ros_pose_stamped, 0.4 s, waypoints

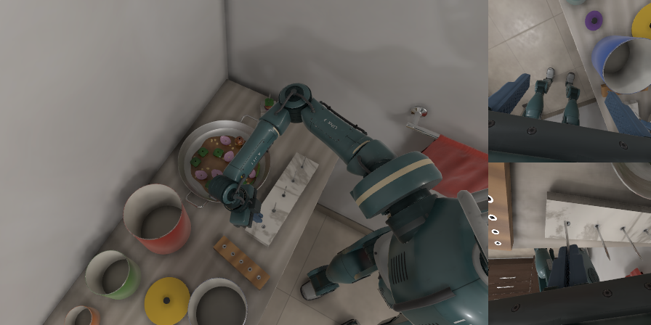R 299 -353 116, -38 25 -89, -57 -82 2, 3. L 480 -11 302, 0 0 -100, 0 -100 0, 110. Base. Camera 474 -89 1083, -20 -41 -89, -91 42 1
right_pose: {position: {x: 0.2990, y: -0.3531, z: 0.1156}, orientation: {x: -0.928, y: 0.290, z: 0.225, w: 0.062}}
right_gripper: {position: 0.0033}
left_pose: {position: {x: 0.4804, y: -0.0114, z: 0.3024}, orientation: {x: -1.000, y: -0.001, z: 0.000, w: 0.000}}
left_gripper: {position: 0.1100}
base: {forward: 0.0000, left: 0.0000, turn_left: 0.000}

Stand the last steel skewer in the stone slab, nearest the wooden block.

right_pose: {position: {x: 0.2850, y: -0.3440, z: 0.1089}, orientation: {x: -0.929, y: 0.289, z: 0.221, w: 0.064}}
right_gripper: {position: 0.0040}
base: {forward: 0.0001, left: 0.0003, turn_left: 0.000}
